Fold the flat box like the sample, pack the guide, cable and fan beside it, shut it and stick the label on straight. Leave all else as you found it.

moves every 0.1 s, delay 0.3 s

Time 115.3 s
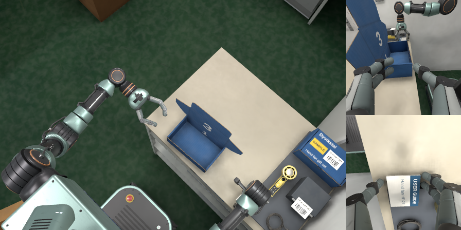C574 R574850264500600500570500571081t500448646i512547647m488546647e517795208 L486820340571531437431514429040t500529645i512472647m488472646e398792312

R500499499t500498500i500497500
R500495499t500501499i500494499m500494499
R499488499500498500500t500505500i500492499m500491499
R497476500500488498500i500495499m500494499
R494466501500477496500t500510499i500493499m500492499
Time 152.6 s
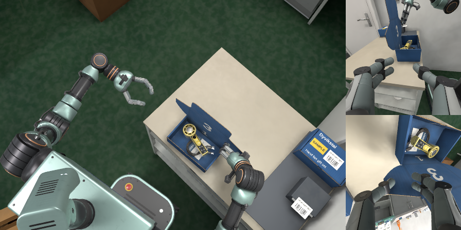C574 R557811304494585553415468542035t500474645i512525646m488525647e531794207 L473820362580531448442514419040t500529645i512472647m488472646e390792322

B504496498
B504496498
B504496498
B503496498
B504496498
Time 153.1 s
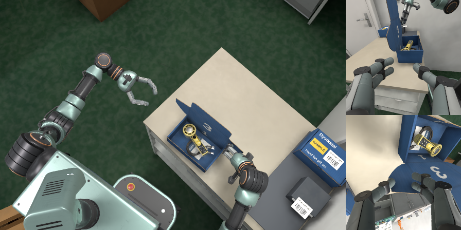C574 R561811303494585553415468542034t500474645i512525646m488525647e533794206 L477819362579531448442514420040t500529645i512472647m488472646e393792323

B504495498
B504495498
B503496498
Rm500501500 B503496498
B503496498
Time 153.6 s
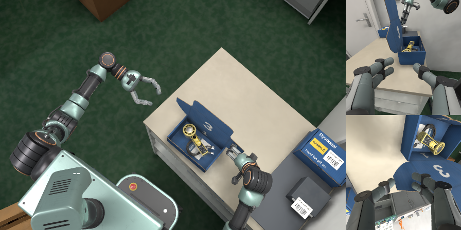C574 R564811302495585553416468543035t500474645i512525646m488525647e536794206 L481820362579531447441514420040t500529645i512472647m488472646e397792323

B503496498
B503497498
Rm500499500 B503497499
B503497499
B502497499
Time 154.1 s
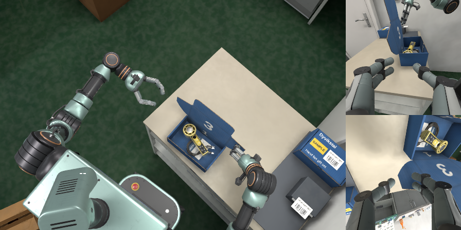C574 R567811302495585553416468544035t500474645i512525646m488527647e538794205 L484820362579531446441514421040t500529645i512472647m488472646e400792324

B502498498
Rm500499500 B502498499
B501498499
B501498499
hold
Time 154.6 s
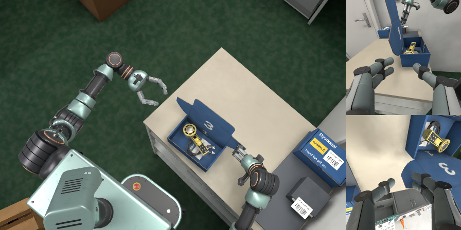C574 R570811301495585553416468544035t500474645i512525646m488526647e540794205 L487820362578531446440514421040t500529645i512472647m488472646e402792324

hold
B501499500
hold
hold
hold
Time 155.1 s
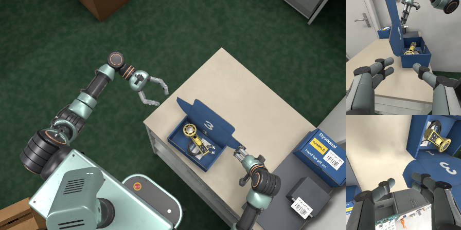C574 R571811301495585553416468544035t500474645i512525646m488526647e541794205 L488820362578531446440514421040t500529645i512472647m488472646e404792324

hold
R492502497499506514500 L518497511501500500500
R485505494499513527500 L537497523502500499500
R484507493498517534500 L543496525
R484508493497517534500 L536497517502499500500
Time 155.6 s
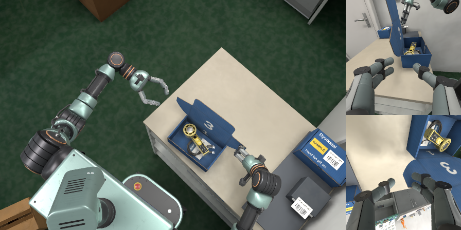C574 R570811301494585553417466545035t500474645i512525646m488525647e541794205 L489820362578531446440514421040t500529645i512472647m488472646e404792324

R483506493496516534500 L525497506
R481506492495516533500 L517498496
R481506493494517533500 L516499485
R482506494493517532500 L517499480
R483507494492516533500 L512499485
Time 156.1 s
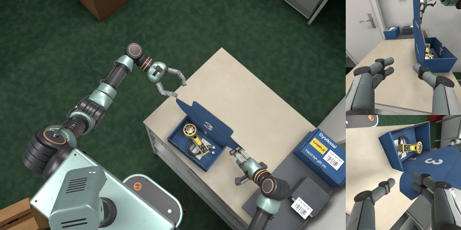C574 R562815299465576555459435564035t500474645i512525646m488525647e546790198 L506819371579531447440516421040t500529645i512472647m488472646e422787333

R484507493491516533500
R483506493490516532500
R480506493489516532500
R480506493490515532500
R483507494490514530500 L499499499
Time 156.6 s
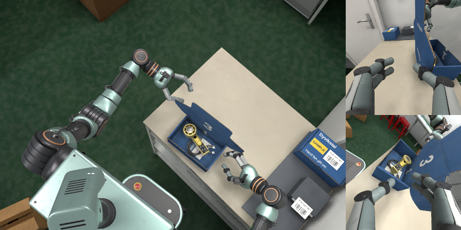C574 R553818295442555561521439576035t500474645i512525646m488525647e544790193 L513818365579532447441517421040t500529645i512472647m488472646e426789328

R487509501493510522500
R491512509496505511500
R493514514498502504500
R494516513
R496515507500500500500
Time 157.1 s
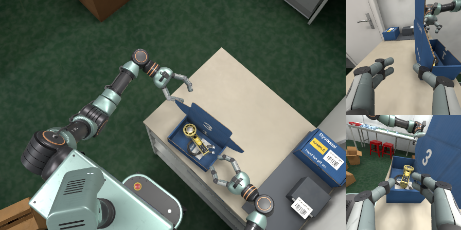C574 R543822294435532569566478572035t500474645i512525646m488525647e536792189 L513818365579532447441517421040t500529645i512472647m488472646e426789328

R499513502
R500511499
R500509498 L498499497
R499506498 L494499491
L489500484499501500500
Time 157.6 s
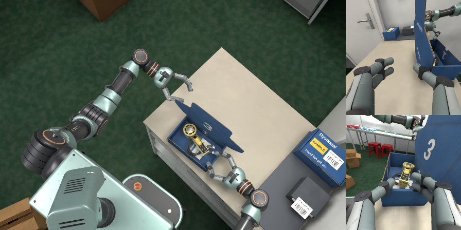C574 R542830299435531570567480571035t500474645i512525646m488525647e531796196 L513818365579532447441517421040t500529645i512472647m488472646e426789328

R500505498t500498501 L488500479499502501500
L489500477497502502500
L495501476495501503500
L502502476494500504500
Rt500497501 L508502477493500505500t500501501
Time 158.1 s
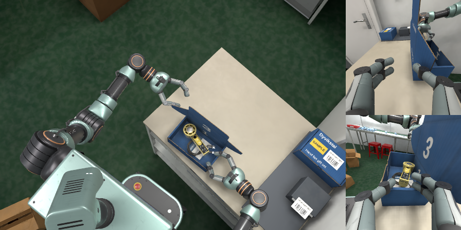C574 R542831299435531570567480571034t500475645i512525646m488526647e531796197 L509819360578532446440516422040t500529645i512472647m488472646e422792324

L513501479493500505500
L516500480
L517499482501501499500
L518496485512505491500
Rt500497500m500498499 L519493489522509484500t500501500
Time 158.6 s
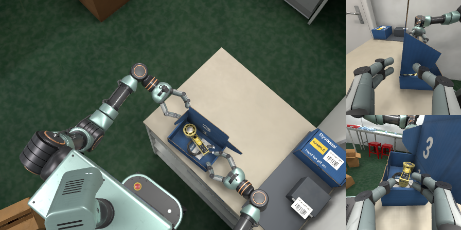C574 R542831299435531570567480572035t500474645i512525646m488526647e531797197 L511820347575531442439501421040t500529646i512472647m488472646e422796316

L518491493527511480500
L515491495527511479500
Rt500496501 L513492496527511479500
R500505498 L511493497527511479500
Rm500499500 L509494498528512479500
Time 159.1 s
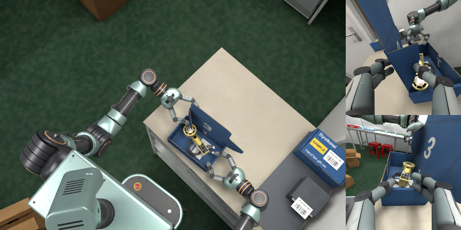C574 R542831299435531570567480572035t500474645i512525646m488526646e531797197 L520817341575532442434539436041t500530646i512472647m488472646e429797311

L507495499526511480500
L504496500516507487500t500499499
Rm500499501 Lt500498499
hold
L500499500498499502500t500498499i500501500
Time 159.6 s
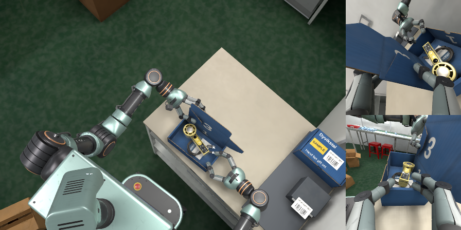C574 R542831299435531569567480572035t500473645i512525646m488526646e531797198 L525814340575532442446580474042t500531646i512472647m488472646e433796310

L497501500487494510500t500495499i500503500m500503500
L494504500475489519500t500492498i500506499m500505499
Rm500499500 L489507501468487525500m500505499
L485508503467486526500t500495499m500504499
L479509506467486526500t500498500m500502500
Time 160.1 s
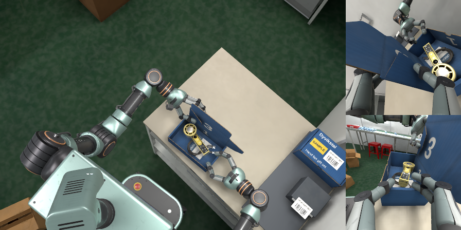C574 R542831299435531570567480571035t500473646i512525646m488525647e531797197 L525815340575531442443575466039t500529645i512473647m488473646e433796310

Rt500498501 L474509510468487524500t500500501i500501500
L471506520477490517500m500500501
L471505527487494509500t500501501
L473514518494498504500t500505501i500495501m500494501
Rm500499499 L476527503497501503500
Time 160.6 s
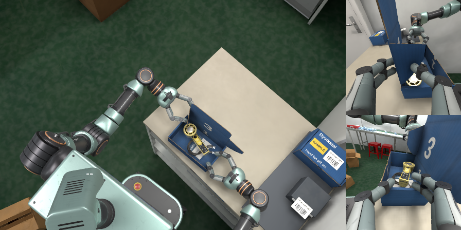C574 R542831299435531570567480571035t500473646i512525646m488525647e531797197 L515819343575532442436513424030t500524644i512477646m488478646e426797312

L477537491498502502500
Rt500498500 L480540485499502501500m500498500
L485540480
Rm500499500 L491535479
L495521486
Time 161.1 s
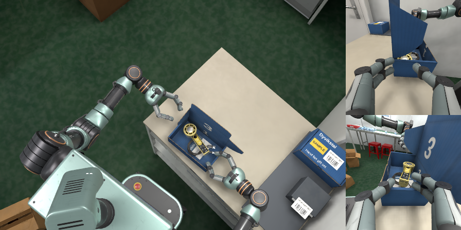C574 R542831299435531570567480571035t500473646i512525646m488526646e531797197 L502829348574531440437501422039t500529645i512473647m488473647e418796317

hold
Rm500499500 L500500499
hold
Rt500497500
hold
L501500500
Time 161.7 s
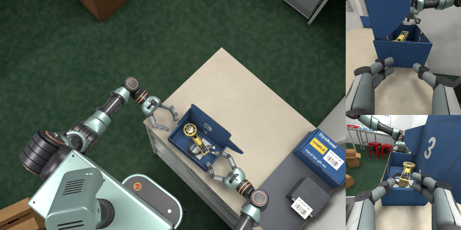C574 R542831299435531569567480572035t500473645i512525646m488526646e531797198 L498843341573531440436501423040t500529646i512472647m488472647e416798313

L501500501
Rt500497501
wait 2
Lt500508500i500492500m500492500
Lt500517500i500483500m500483500
Rm500499501 Lt500524500i500476500m500476500
Lt500526500i500473500m500473500
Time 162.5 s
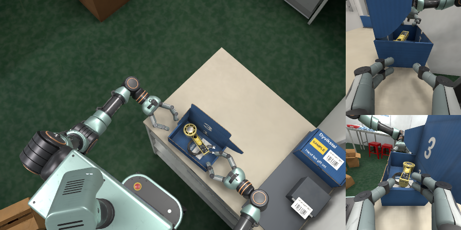C574 R542831299435531570567480571035t500473645i512525646m488526646e531797198 L498844341573531440436501423040t500529646i512472647m488472647e416798313

Rt500497501 Lt500527500i500475500m500475500
Lt500527497i500477498m500477498
Lt500526491i500473491m500473491
Lt500525486i500471486m500471486
Lt500524482i500471483m500472483
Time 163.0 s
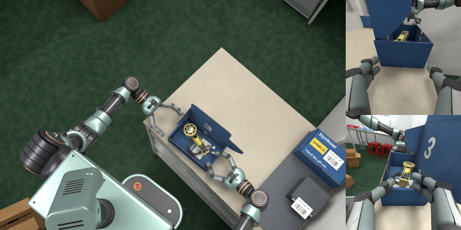C574 R542831299435531570567480571035t500473645i512525646m488525647e531797197 L498844341573531440436501423103t500561646i512441648m488441648e416798313

Lm500481488
Rm500500499 Lt500506496i500493495m500493495
R500500497 L506500495t500491508i500511507m500512508
R500491497 L516500488500501500500i500512507m500513508
R502481493501500499500t500498501 L521499484t500486510i500511507m500511507
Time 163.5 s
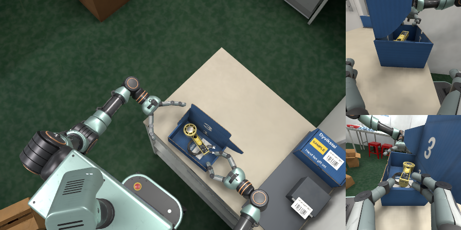C574 R542831299435531570567480571035t500473646i512525646m488525647e531797197 L498844341573531440436501423126t500599628i512401631m488401631e416798313

R506472487t500501500 L518498486500501500500t500486509i500509505m500508505
R513469485503500498500t500502499 L512499488t500487508i500513508m500513508
R521469488504500497500t500502499 L508499491t500489507i500512508m500513508
R528469493505501496500 L504500495t500491503i500511506m500512505
R531470498505501497500 Lt500492502i500512504m500512503
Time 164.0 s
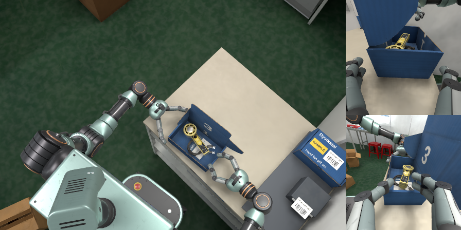C574 R544822295436531570567479571037t500471646i512525646m488525646e534794192 L506844335572531438435500424126t500583641i512414639m488414640e421798310

R528472502506500496500 L500500500t500501499i500501500m500499500
R524473505507500495500 Lt500501500i500502501m500500501
R519475508508499494500 Lt500498501m500501501
R517476509509498493500 Lt500491504i500506503m500508503
R513482511509498494500 Lt500489505i500509503m500509502
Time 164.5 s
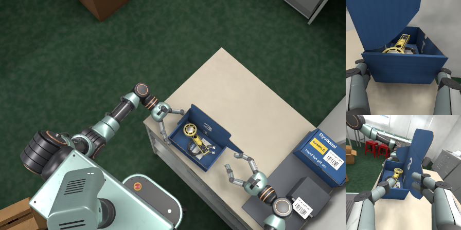C574 R559807293438529573565467568035t500473645i512525646m488525646e548785186 L508844334572531438435500424126t500575644i512426646m488427646e422799308

R508491512507498498500 Li500510503
R502498516505497502500 Lt500489504m500508502
R495501522503496504500 Lt500487504m500508502
R492501519502497504500 Lt500486504i500508502m500509502
R495500510 Li500509503m500510503
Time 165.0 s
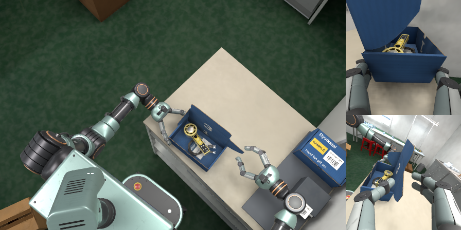C574 R566798299438524575560453565035t500473645i512525646m488525646e554783192 L508844334572531438435500424126t500574646i512428646m488430647e422799308

R498500501 Lt500486504i500510503m500511503
Lt500485504i500511503m500513503
hold
Lt500484505i500512504m500515504
hold
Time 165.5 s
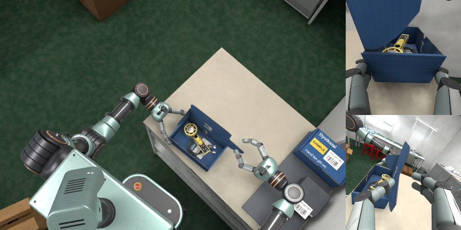C574 R565799305434519573560454566035t500473645i512525646m488525646e551788202 L508844334572531438435500424126t500572646i512428646m488430647e422799308

hold
hold
L498500499
R498499499
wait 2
R498499501t500499500i500502500m500502500
R491501509501500499500t500498500i500503500
R483503518502499498500m500502500
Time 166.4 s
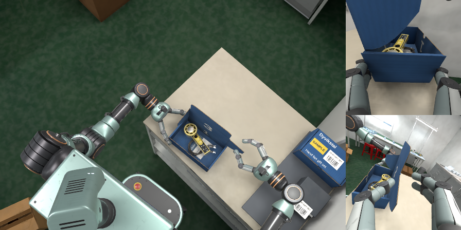C574 R564799305434519573560454566035t500473645i512525646m488525646e551788202 L508844334572531438435500424126t500572646i512428646m488430647e422799308

R480503522503499498500
R482502519503499498500
R485501514505500496500
R487500511507500492500
R489499507512500486500
